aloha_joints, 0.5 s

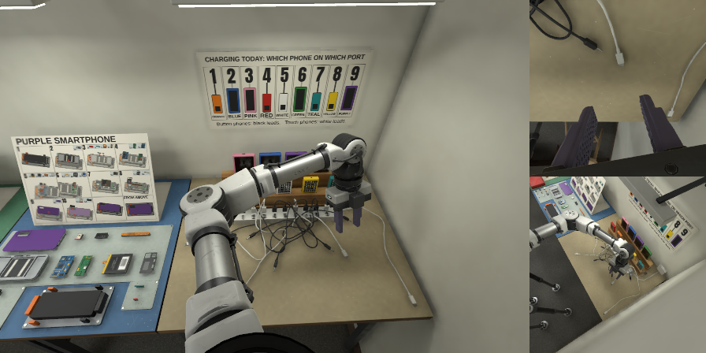R joints -22 75 84 94 -96 -96 -92, 654 -254 138, -34 -12 -93, 33 -95 0, 46. Torso joints 686. Base. Head -3 44. Camera 252 -4 721, 72 -3 -69, -5 -100 0
[-0.384, 1.305, 1.472, 1.639, -1.679, -1.680, -1.600, 0.42, 0.686, 0.000, 0.000, 0.000, -0.047, 0.767]

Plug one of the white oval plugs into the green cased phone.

[-0.357, 1.138, 1.534, 1.466, -1.698, -1.608, -1.499, 0.42, 0.688, 0.000, 0.000, 0.000, -0.047, 0.767]
